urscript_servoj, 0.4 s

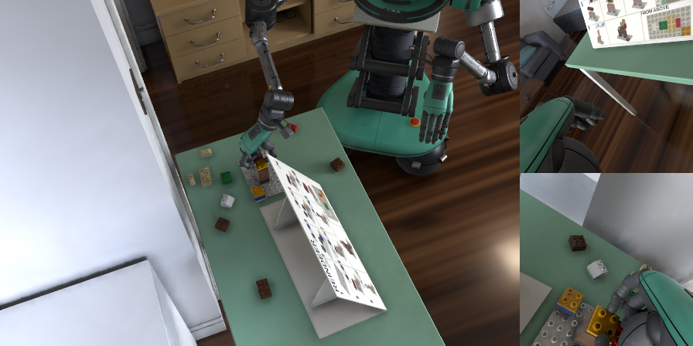R joints 114 37 -99 67 64 -75 92, 743 -283 84, 10 17 -98, 58 -81 -8, 16, tips 17 25 107, 17 67 108, 6 45 62, -10 43 56, -22 41 51. L joints 60 27 -23 123 29 -114 36, 543 156 151, 0 0 -100, -100 0 0, 96, tips 15 12 123, 21 -106 124, 4 -106 125, -13 -107 122, -28 -104 102. Torso joints 106. Base. Camera 1627 89 1546, -49 -21 -84, -27 96 -8
servoj([1.9856, 0.6469, -1.7292, 1.1635, 1.1161, -1.3048, 1.6141]) # right
rq_move(212) # right
set_thumb([0.017, 0.025, 0.107]) # right
set_index([0.017, 0.067, 0.108]) # right
set_middle([0.006, 0.045, 0.062]) # right
set_ring([-0.010, 0.043, 0.056]) # right
set_little([-0.022, 0.041, 0.051]) # right
servoj([1.0554, 0.4682, -0.4044, 2.1539, 0.5098, -1.9884, 0.6345]) # left
rq_move(0) # left
set_thumb([0.015, 0.012, 0.123]) # left
set_index([0.021, -0.106, 0.124]) # left
set_middle([0.004, -0.106, 0.125]) # left
set_ring([-0.013, -0.107, 0.122]) # left
set_little([-0.028, -0.104, 0.102]) # left
set_torso([0.106])
set_base([0.000, 0.000, 0.0000])

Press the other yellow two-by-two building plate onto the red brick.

servoj([1.9918, 0.6465, -1.7237, 1.1623, 1.1193, -1.3154, 1.6068]) # right
rq_move(198) # right
set_thumb([0.017, 0.022, 0.107]) # right
set_index([0.017, 0.071, 0.108]) # right
set_ring([-0.011, 0.043, 0.055]) # right
set_little([-0.021, 0.041, 0.051]) # right
servoj([1.0565, 0.4681, -0.4038, 2.1546, 0.5104, -1.9895, 0.6345]) # left
set_base([0.000, 0.000, -0.0002])
